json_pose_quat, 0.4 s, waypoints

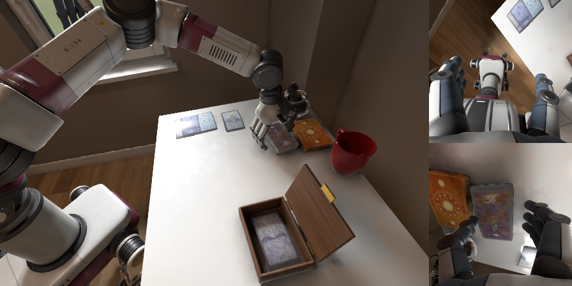R 677 -488 41, 14 -10 -98, -82 54 -17, 83, tips 0 -51 145, 23 50 147, 0 50 147, -23 50 147. L 455 -69 374, 0 0 -100, 0 -100 0, 126, tips 0 76 145, 23 -74 147, 0 -74 147, -23 -74 147. Camera 209 -676 512, 50 50 -70, 61 -78 -12
{"right": {"position": [0.677, -0.488, 0.041], "rotation": [0.039, -0.472, 0.877, -0.079], "gripper": 0.083, "thumb": [0.000, -0.051, 0.145], "index": [0.023, 0.050, 0.147], "middle": [0.000, 0.050, 0.147], "ring": [-0.023, 0.050, 0.147]}, "left": {"position": [0.455, -0.069, 0.374], "rotation": [0.000, 1.000, 0.000, 0.001], "gripper": 0.126, "thumb": [0.000, 0.076, 0.145], "index": [0.023, -0.074, 0.147], "middle": [0.000, -0.074, 0.147], "ring": [-0.023, -0.074, 0.147]}}

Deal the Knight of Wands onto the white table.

{"right": {"position": [0.673, -0.486, 0.041], "gripper": 0.085}, "left": {"position": [0.455, -0.069, 0.375]}}
